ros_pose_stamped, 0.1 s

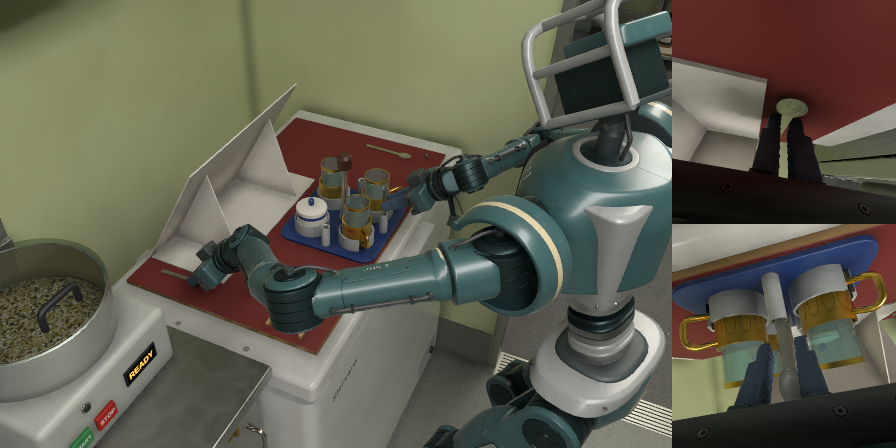R 455 10 107, 76 27 -59, -33 94 1, 22. L 636 416 28, 66 25 -70, -35 94 0, 9. Base. Camera -311 915 1007, 56 -54 -63, -70 -72 -1
right_pose: {position: {x: 0.4552, y: 0.0098, z: 0.1072}, orientation: {x: -0.149, y: 0.880, z: 0.081, w: 0.443}}
right_gripper: {position: 0.0218}
left_pose: {position: {x: 0.6361, y: 0.4164, z: 0.0276}, orientation: {x: -0.162, y: 0.909, z: 0.070, w: 0.378}}
left_gripper: {position: 0.0088}
base: {forward: 0.0000, left: 0.0000, turn_left: 0.000}

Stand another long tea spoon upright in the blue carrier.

right_pose: {position: {x: 0.4468, y: 0.0041, z: 0.1182}, orientation: {x: -0.150, y: 0.881, z: 0.079, w: 0.442}}
left_pose: {position: {x: 0.6343, y: 0.4113, z: 0.0419}, orientation: {x: -0.186, y: 0.911, z: 0.057, w: 0.365}}
left_gripper: {position: 0.0003}
base: {forward: 0.0000, left: 0.0001, turn_left: 0.000}
